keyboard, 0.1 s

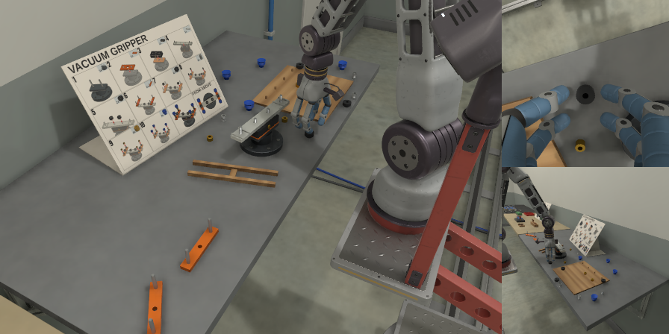R 169 701 1018, 0 100 0, -68 0 -73, 35, tips 18 -25 147, 18 25 146, -18 25 146, -18 -27 146. Base. Camera 750, 0 65 76, 100 0 0

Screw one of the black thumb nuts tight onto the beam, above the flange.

> f5 x9 thumb 0 2 0 index 0 -2 0 middle 0 -2 0 ring 0 1 0
